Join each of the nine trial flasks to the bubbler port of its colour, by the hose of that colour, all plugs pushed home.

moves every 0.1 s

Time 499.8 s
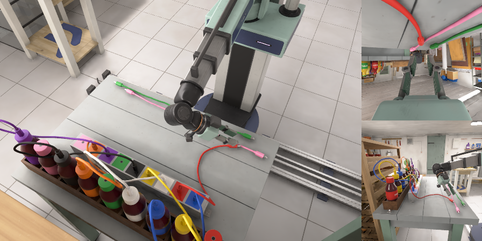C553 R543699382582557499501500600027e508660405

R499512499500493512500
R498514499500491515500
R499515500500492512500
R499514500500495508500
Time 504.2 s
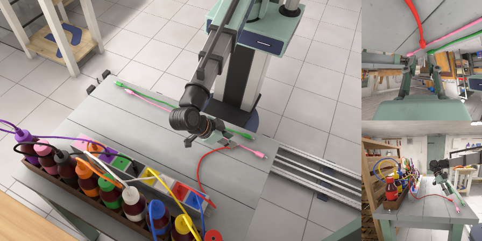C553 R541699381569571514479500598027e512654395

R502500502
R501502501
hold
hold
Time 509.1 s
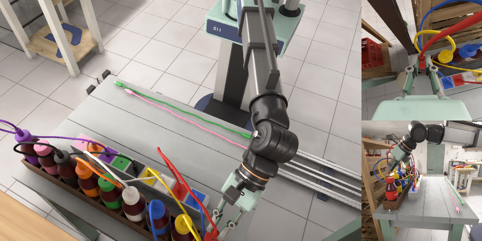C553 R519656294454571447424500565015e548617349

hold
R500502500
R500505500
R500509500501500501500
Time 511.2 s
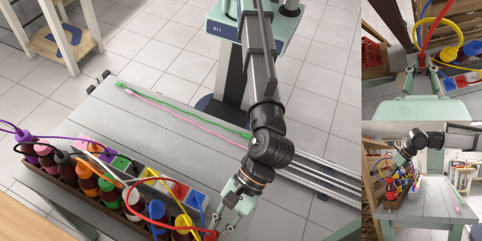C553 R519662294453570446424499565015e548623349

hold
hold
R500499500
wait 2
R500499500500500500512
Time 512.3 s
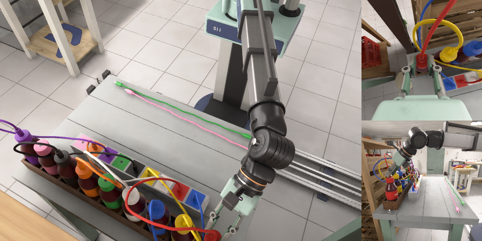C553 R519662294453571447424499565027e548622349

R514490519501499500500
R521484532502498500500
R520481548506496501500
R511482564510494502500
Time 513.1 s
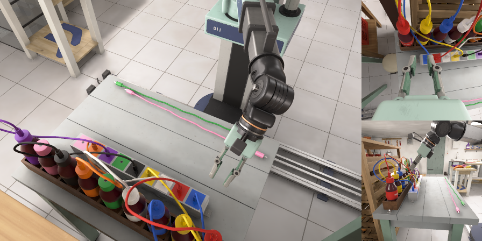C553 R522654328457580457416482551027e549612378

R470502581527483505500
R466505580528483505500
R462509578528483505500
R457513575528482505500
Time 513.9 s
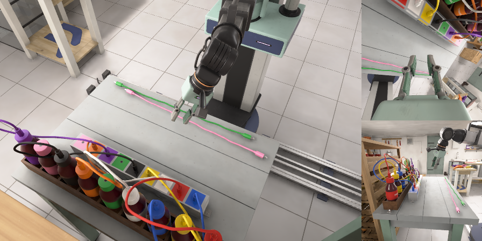C553 R497660378458591494409458494027e528612406

R448521568528483505500
R448521568528482506500
R447520568528482506500
R448520568528482506500
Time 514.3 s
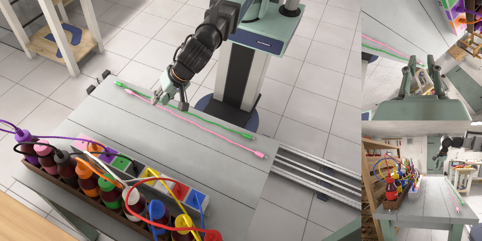C553 R480667401453587512416460463027e518620416

R448520568528483506500
R448520567528483506500
R447519567528482506500
R447519567528482505500
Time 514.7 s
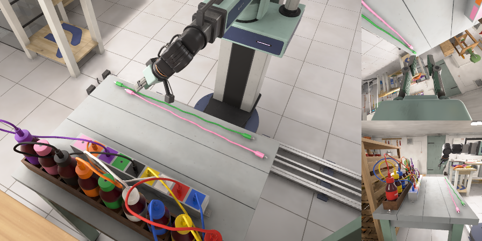C553 R463674423444578528428471437027e509629428

R447520567527482505500
R447520567526483505500
R448521567523485505500
R449522566520487505500
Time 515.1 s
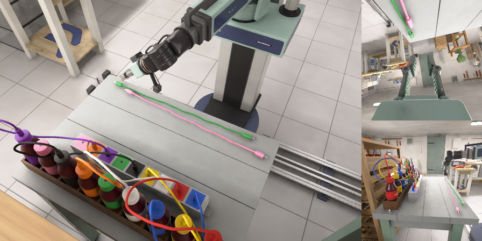C553 R446680445434565537444489418027e500640443

R457530555515490504500
R471542536510494502500
R485547517505496501500
R494543505
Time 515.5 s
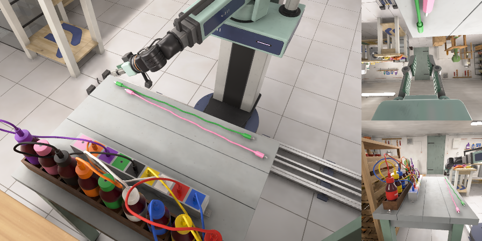C553 R435692460429558540451500413027e494653453

R498530501
hold
hold
hold
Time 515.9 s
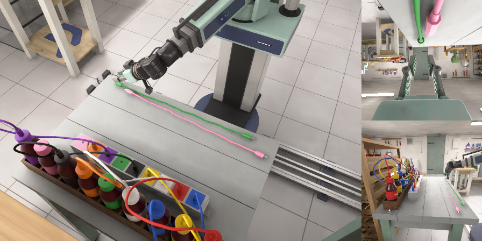C553 R435700460428557539452500412027e494659454

hold
R500506499
R500513499
R500519499
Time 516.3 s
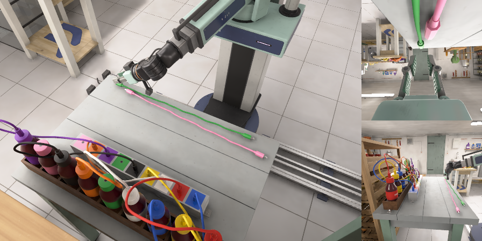C553 R435702460428558539452500412027e493661453

R500521499
R500520499
R500518500500501500500
R500513500
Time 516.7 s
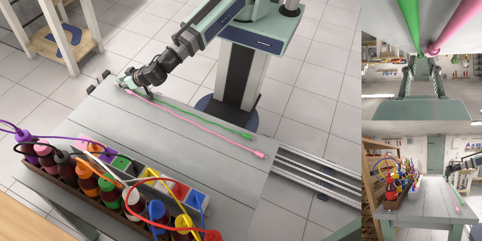C553 R435708460428557540452500412027e493666453

hold
hold
R500501500500500500473
hold
hold
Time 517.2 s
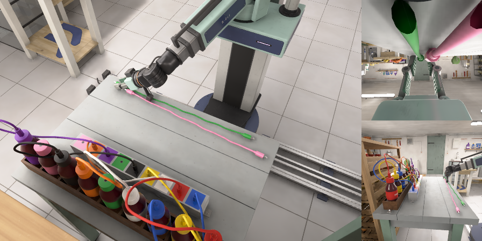C553 R435709460428557540451500413024e493668453

hold
hold
hold
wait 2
R500492500
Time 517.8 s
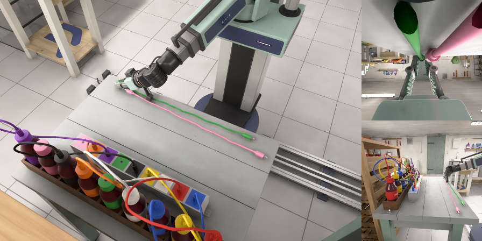C553 R435709460428557540451500413015e493668453

R499482499499500499500
R497467495497502498500
R494456489493504497500
R488455474488508495500
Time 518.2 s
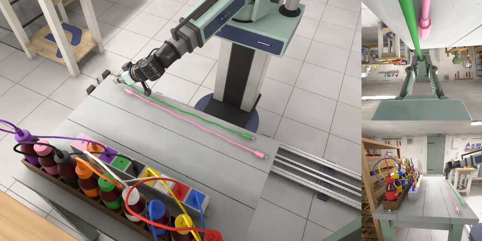C553 R434699458431561539449497414015e492659452

R481460461483511493500
R475469448478514490500
R471477442475516488500
R470482439472518486500
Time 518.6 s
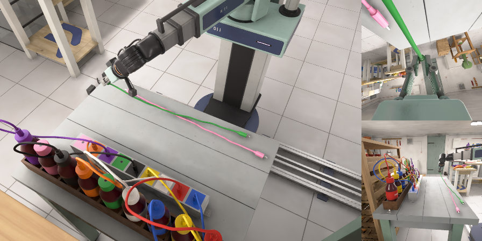C553 R426689442445577532435484426015e479644441

R470484438471519486500
R472485437470519486500
R474484437470519486500
R481485434470519486500
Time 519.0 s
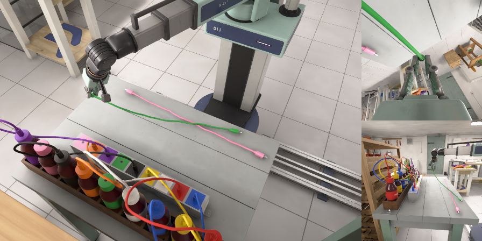C553 R417684421463592514418474450015e459632430

R490486432470519486500
R504488432469519486500
R517490434469519486500
R532493439469519486500
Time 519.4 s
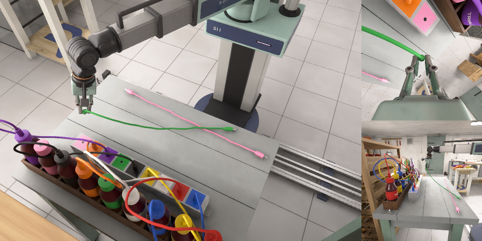C553 R418680399478597487405476478015e449625422

R543496444470519486500
R552500450470519486500
R557501455471519486500
R559502458474516487500
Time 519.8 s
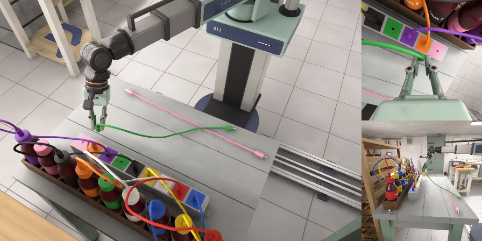C553 R434679382487590459401488505015e458627421

R558504459478514489500
R549510458484510492500
R537518458489507495500
R521520464
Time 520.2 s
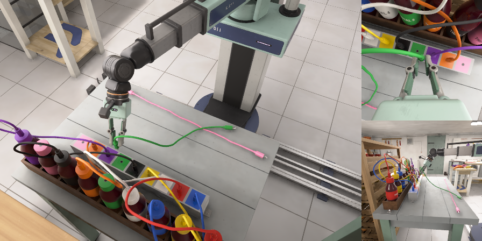C553 R449682368489583445402499518015e471633418

R509519473
R502512484
R500506493
hold
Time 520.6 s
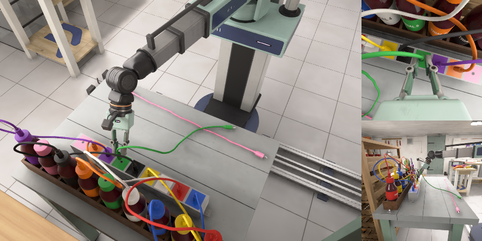C553 R450686362489582444402500519015e473638413

hold
hold
hold
hold
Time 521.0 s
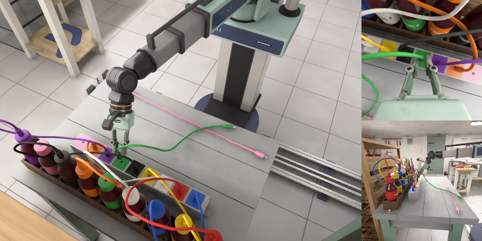C553 R450687362489582444402500519015e473638413

R500501500
R500505500500500499500
R501509500
R500514500
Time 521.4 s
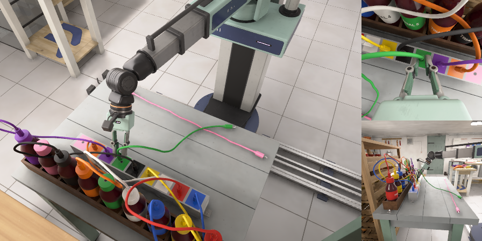C553 R450688362490582444402501519015e473639413

R500518500
R500520500
R500521500
R500520500500500500500
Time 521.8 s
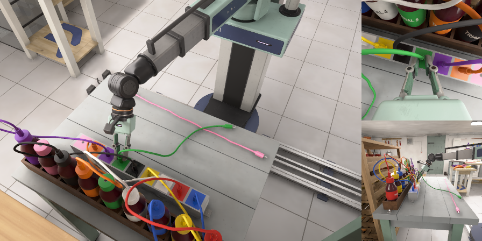C553 R450693363490581443402501519015e473644413

hold
R500512499
hold
hold
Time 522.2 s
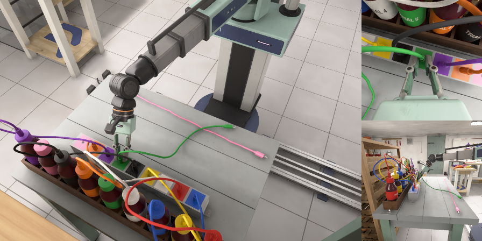C553 R450693362489580441402500519015e473645414

hold
hold
R500508499
R500504499
R500501499
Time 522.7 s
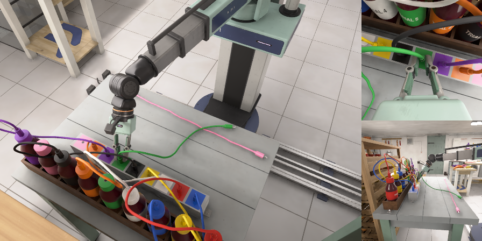C553 R450693362489581442402500519015e473645414

R500498499
hold
hold
R500498500
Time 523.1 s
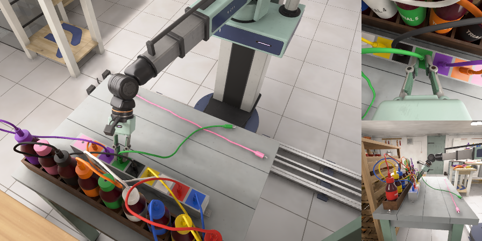C553 R450693362490582444402501519015e473644413

hold
hold
R500500500
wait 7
R500500500500500500512
hold
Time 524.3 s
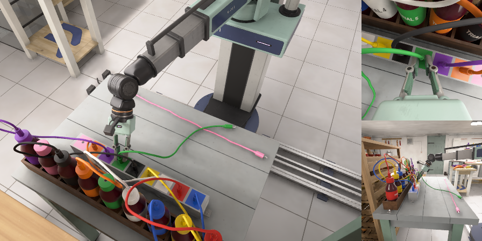C553 R450693362490582444402501519016e473644413

hold
hold
R500499502
R502495508
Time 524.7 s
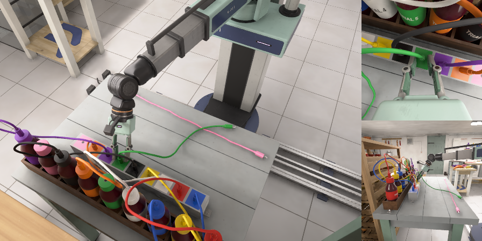C553 R450693363490582444402501519027e473644413

R504490517500500499500
R508482530502502497500
R513476540505506493500
R521468543510511487500
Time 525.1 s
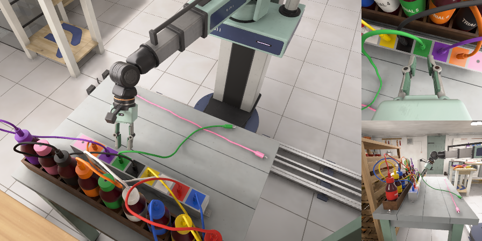C553 R453687372492584446403505522027e475639419

R529461540514515482500
R538457532517519478500
R544457526519520476500
R551463523520521475500
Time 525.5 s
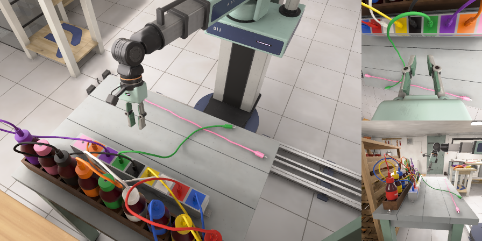C553 R466673383504593463412521543027e479624423

R556472522520521474500
R562486521520522474500
R565498520520522473500
R566509518520522473500
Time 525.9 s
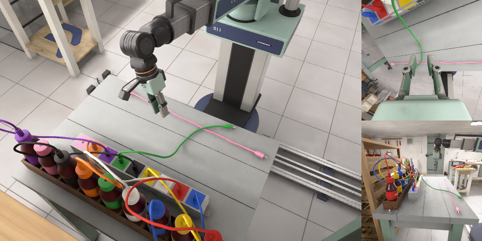C553 R485669390525595480434531569027e486617420

R566515517520521473500
R566518517520521474500
R566519516520521474500
R566519516521521474500
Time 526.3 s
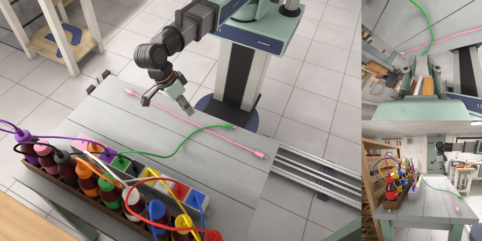C553 R507674395548587492462529588027e493624420

R566519516520521473500
R566519515520521473500
R565519515520521474500
R563520515519520475500
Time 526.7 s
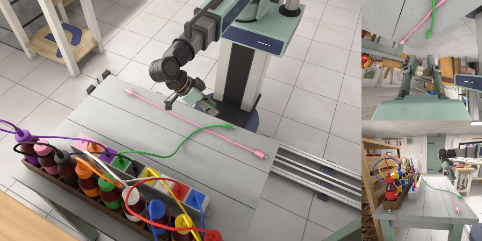C553 R528680401570571496491515599027e501636423

R558525514517518478500
R542536510512514484500
R525545505508509490500
R510544501504505495500
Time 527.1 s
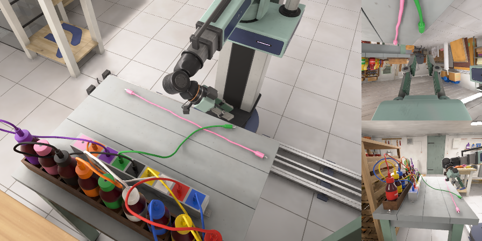C553 R542692404581558493508501600027e509651428

R503535500
R501521500
R500510500
hold
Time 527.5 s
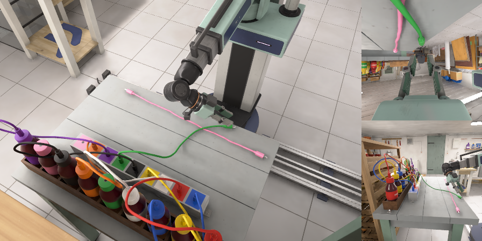C553 R542699404582557493509500600027e509660428

hold
R500501500
R500507500
R500513501
R500519501
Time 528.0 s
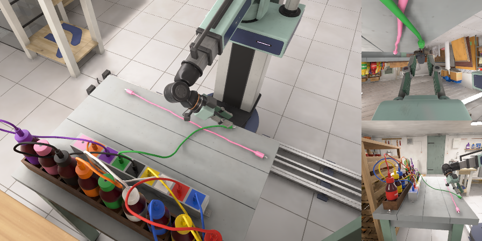C553 R542702404582557493509500600027e509661428

R500521501
R500521500500499500500
R500519500
R500513500
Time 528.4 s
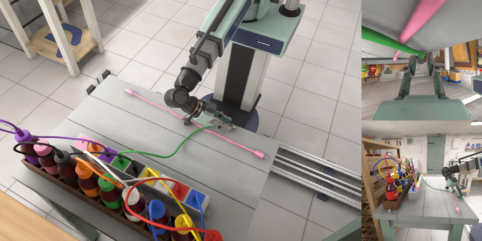C553 R542708404582557493508500600027e508667428

hold
hold
R500500500501500500473
hold
hold
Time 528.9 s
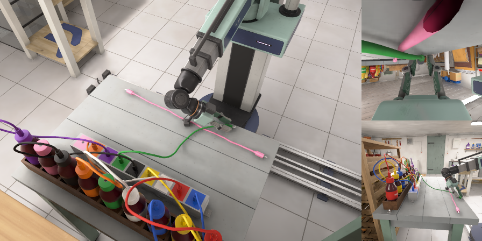C553 R542709404582557494508500600027e508668427

hold
hold
hold
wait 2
R500492500
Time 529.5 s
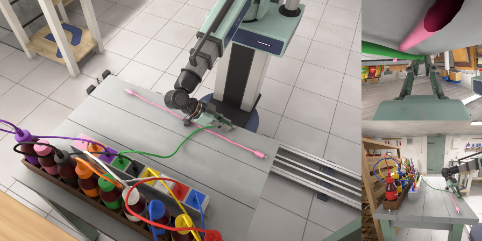C553 R542709404582557494508499600015e508668427

R499482500499500501500
R497466497498499503500
R493455493497498506500
R484449484496495510500
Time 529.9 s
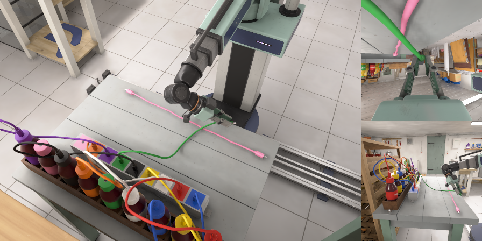C553 R541701403580560494507501600015e508660427

R475449476495493514500
R466454468493491519500
R460459463491490523500
R457462460490489526500
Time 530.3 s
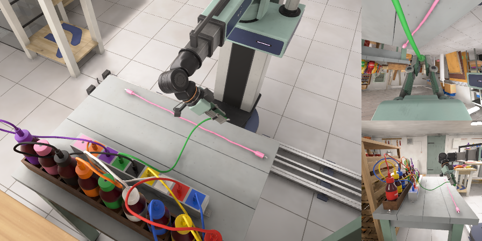C553 R531685394568574496497508600015e506640418

R456464459490488527500
R456464458490488527500
R455464458490488527500
R455464458490488527500
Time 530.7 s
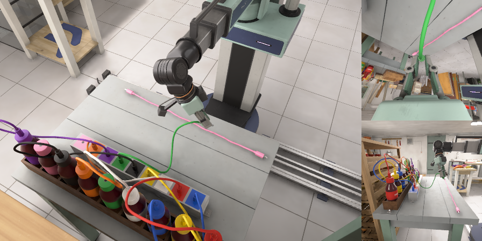C553 R517673381543590494480516597015e504623406

R456464458490488527500
R456464459490488527500
R456464459490488527500
R454466459490487528500
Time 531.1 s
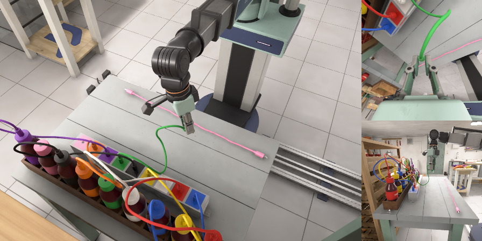C553 R502661367515598488461518591015e505609396

R451468458489487528500
R448474459489488528500
R445479459489488527500
R442487461490488527500
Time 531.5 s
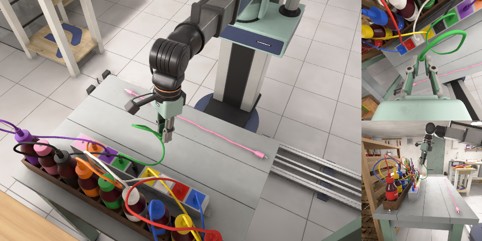C553 R485651354487596476444513582015e503602389

R440492462490488526500
R439498464491490523500
R440502465492492520500
R445510466494494514500
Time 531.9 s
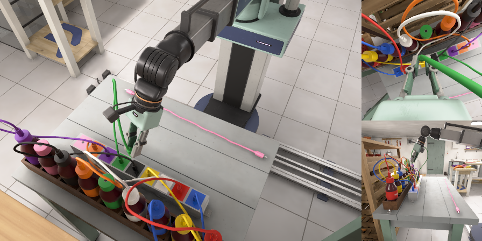C553 R466649341466587464432504573015e496604384

R452516468496496510500
R465520474
R475519481
R487513490
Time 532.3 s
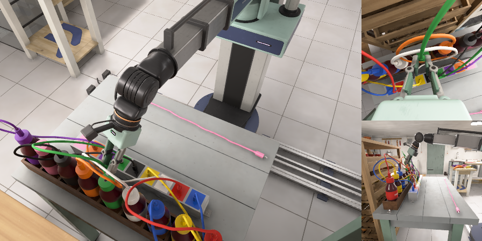C553 R452655332460582460429500571015e487611377

hold
R499502499
hold
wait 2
R500502500501500501500
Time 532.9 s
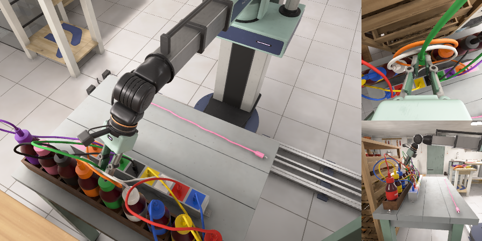C553 R451657331460582460429500571015e486612375

R499506501501500502500
R499511501502500502500
R499515501
R500519500
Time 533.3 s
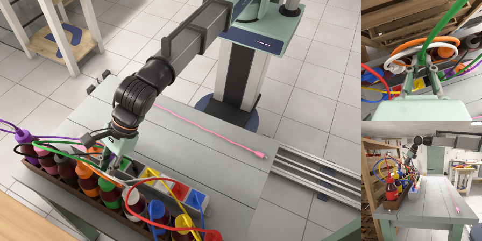C553 R450659331458582461429498571015e486615375

R500521500
R500523500
R499519500
hold
